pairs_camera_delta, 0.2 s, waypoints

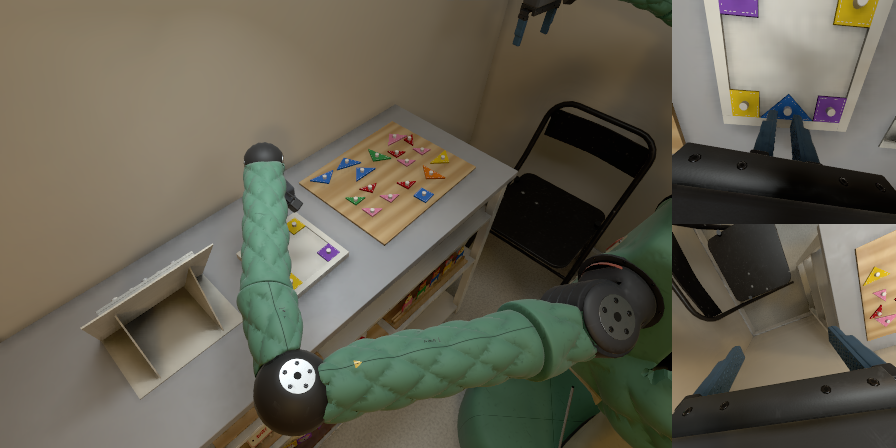R 552 -535 1275, 1 66 75, -81 44 -38, 110. L -152 6 1127, 1 66 75, -80 46 -39, 19. Camera 912, -1 -66 -75

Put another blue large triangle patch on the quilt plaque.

R: position x=+0 y=+0 z=+0 rotation rx=+0.0 ry=-0.1 rz=+0.0 | L: position x=+15 y=-20 z=+4 rotation rx=-0.1 ry=+0.0 rz=+0.0
